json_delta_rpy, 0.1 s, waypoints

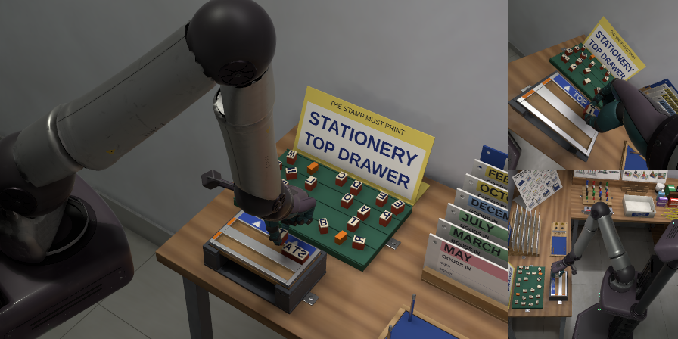R 444 -65 87, 0 0 -100, 91 42 0, 8, tips 15 30 124, 15 62 125, 6 45 63, -10 43 55, -22 42 51. Base. Camera -167 -778 1087, 46 59 -67, 77 -63 -3

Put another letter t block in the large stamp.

{"arm": {"position": {"x": -0.6, "y": 0.2, "z": -1.5}, "rotation": {"roll": 0.2, "pitch": 0.0, "yaw": -0.9}, "grip": 0.00, "thumb": {"thumb_x": 2.2, "thumb_y": 16.0, "thumb_z": -5.0}, "index": {"index_x": 2.1, "index_y": -15.2, "index_z": -5.1}, "middle": {"middle_x": 0.9, "middle_y": -0.8, "middle_z": 0.7}, "ring": {"ring_x": -0.1, "ring_y": 0.2, "ring_z": -0.2}, "little": {"little_x": 0.3, "little_y": 0.0, "little_z": 0.0}}, "base": {"forward": 0.0, "left": 0.6, "turn_left": 0.0}}
